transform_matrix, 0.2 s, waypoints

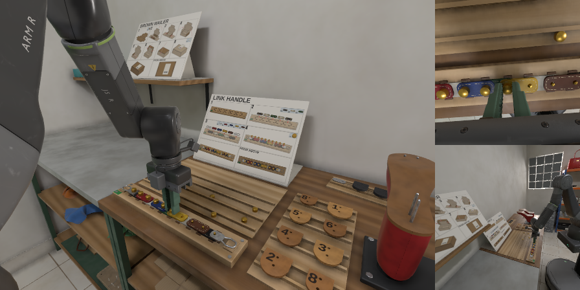R 476 -12 41, 0 0 -100, -45 -89 0, 14. Base. Camera 42 -203 381, 93 15 -35, 15 -99 -1
matrix: 0.891 -0.454 0.001 0.476 -0.454 -0.891 0.001 -0.012 0.001 -0.001 -1.000 0.041; gripper: 0.014
base: 0.000 0.000 0.000

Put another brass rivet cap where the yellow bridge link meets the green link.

matrix: 0.892 -0.452 0.003 0.476 -0.452 -0.892 0.000 -0.013 0.003 -0.001 -1.000 0.040; gripper: 0.022
